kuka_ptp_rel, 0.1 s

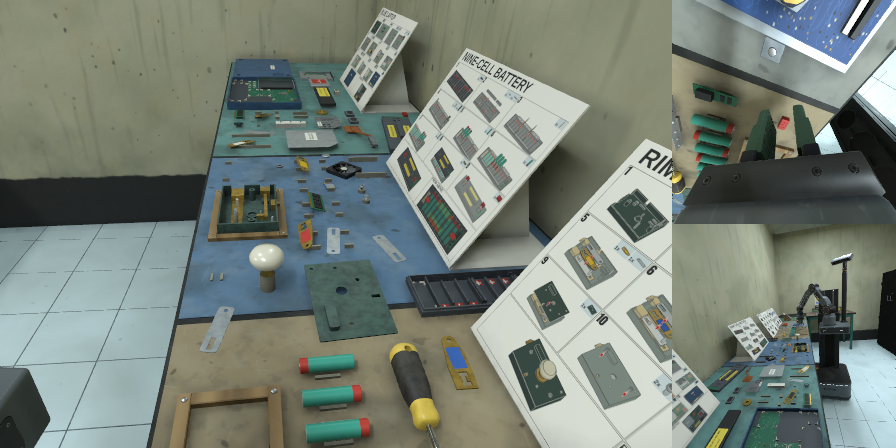R joints 125 32 109 0 39 13, -187 -360 865, 0 0 -100, -67 74 0, 25. Torso joints 479. Base. Camera -120 -381 1225, 86 -2 -51, 0 -100 4

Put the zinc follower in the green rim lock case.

PTP_REL {A1 -0.10, A2 -1.56, A3 2.83, A4 0.03, A5 -1.06, A6 -6.35}
